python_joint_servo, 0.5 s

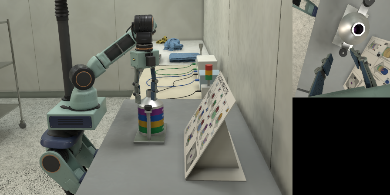R joints 155 -58 72 106 54 96 143, 354 -250 1053, -1 0 -100, 78 63 -1, 60. Torso joints 304. Base. Camera 501 -1590 1442, -10 95 -28, 99 10 -4
arm.servo_j([2.711, -1.015, 1.263, 1.846, 0.943, 1.672, 2.493])
arm.gripper.move(0.060)
torso.move(0.304)
base.move(0.000, 0.000, 0.000)

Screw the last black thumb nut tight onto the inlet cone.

arm.servo_j([2.619, -0.784, 1.209, 1.823, 0.712, 1.634, 2.333])
